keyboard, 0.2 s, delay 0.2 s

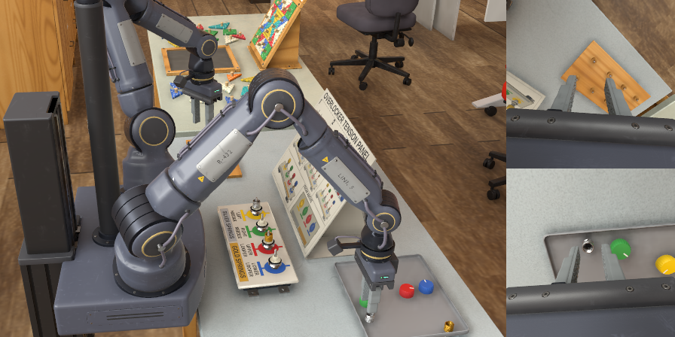R 257 926 1096, -1 100 0, -18 0 98, 30. L -128 798 1696, 0 100 0, -74 0 67, 39. Base. Camera 1839, 1 49 87, 100 -1 0

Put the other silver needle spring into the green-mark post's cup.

-
